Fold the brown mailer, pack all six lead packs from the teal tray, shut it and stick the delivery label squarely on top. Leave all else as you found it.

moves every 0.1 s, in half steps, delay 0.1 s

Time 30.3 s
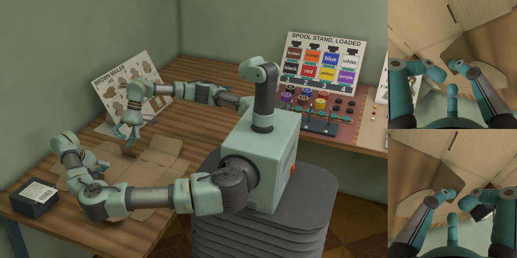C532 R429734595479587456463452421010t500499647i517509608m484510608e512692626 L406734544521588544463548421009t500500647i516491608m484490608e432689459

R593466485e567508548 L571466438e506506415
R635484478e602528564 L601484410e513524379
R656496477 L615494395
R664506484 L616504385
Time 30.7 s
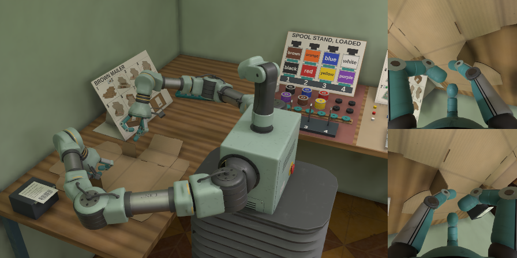C532 R441728594479588457463452421010t500500647i517509608m484510608e522691633 L414728536520588544463548421009t500500647i516491608m484490608e433688447

R664514493 L611514377
R665522500 L604522374
R658528503 L598528375
R636534503 L583534392
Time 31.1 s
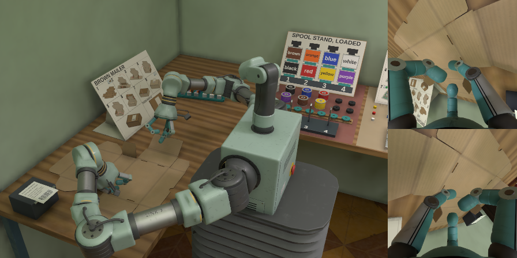C532 R468730593478588457463452421010t500500647i517509608m484510608e544695643 L432729516520588544463548421009t500500647i516491608m484490608e439692424

R606544503 L567542415
R564562502 L540562449
R533576501 L520576474
R512562499 L507562490
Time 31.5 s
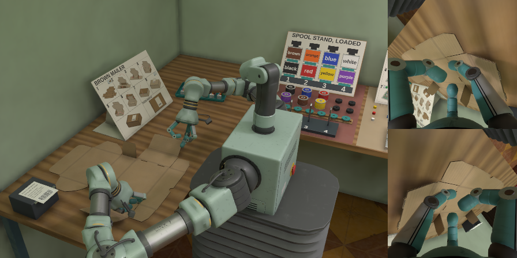C532 R487737593479587457463452421010t500500647i517509608m484510608e563698646 L444736501520588544463548421009t500500647i516491608m484490608e449694407

L504534497500500500500
R503508499
hold
hold
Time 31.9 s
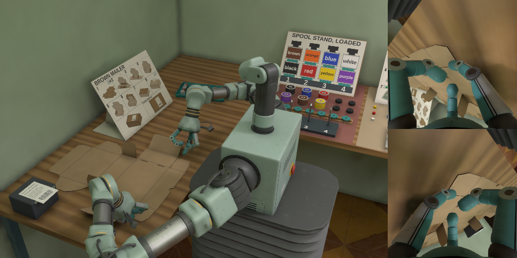C532 R488745593479587456463451421010t500500647i517509608m484510608e566701645 L445744500521587544463548421009t500500647i516491608m484490608e450698406

hold
hold
R500498500 L500498500
R500498500 L500498500
hold
R500498500 L500498500
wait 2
